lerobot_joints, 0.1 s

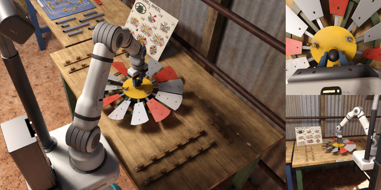R joints -35 33 106 0 40 113, 485 299 110, 0 0 -100, 98 22 0, 35. Torso joints 564. Base. Camera -79 -660 1202, 36 58 -73, 86 -51 2
{"j1.pos": -35.2, "j2.pos": 32.9, "j3.pos": 106.5, "j4.pos": -0.2, "j5.pos": 40.5, "j6.pos": 112.7, "grip.pos": 32, "t1.pos": 563.8, "forward.pos": 0.0, "left.pos": 0.0, "turn_left.pos": 0.0}

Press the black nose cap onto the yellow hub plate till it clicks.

{"j1.pos": -35.2, "j2.pos": 32.8, "j3.pos": 106.3, "j4.pos": -0.2, "j5.pos": 40.7, "j6.pos": 112.7, "grip.pos": 47, "t1.pos": 564.1, "forward.pos": 0.1, "left.pos": 0.0, "turn_left.pos": 0.0}
